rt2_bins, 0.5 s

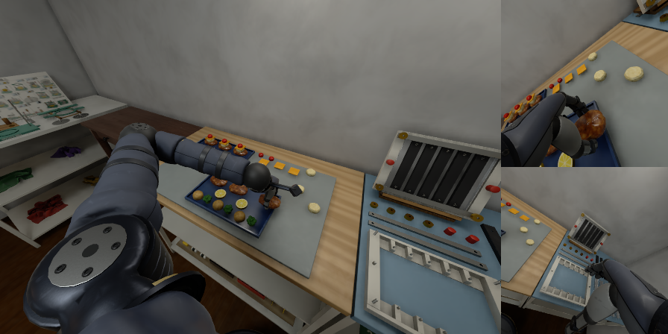R 334 -153 369, 0 0 -100, 100 0 0, 96, tips 15 -12 123, 21 106 124, 4 106 125, -13 107 122, -28 104 102. L 473 271 68, -1 0 -100, -95 -30 1, 50, tips 15 -14 125, 24 -79 126, 7 -79 126, -10 -41 59, -22 -41 53. Base. Camera 115 56 561, 59 50 -63, 65 -76 0

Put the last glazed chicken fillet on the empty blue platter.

0 128 128 128 128 128 128 0 128 128 128 128 128 128 128 128 128 128 128 128 128 128 128 134 160 123 129 128 112 161 128 128 128 128 128 128 128 128 128 128 128 128 128 128 128 128 128 128
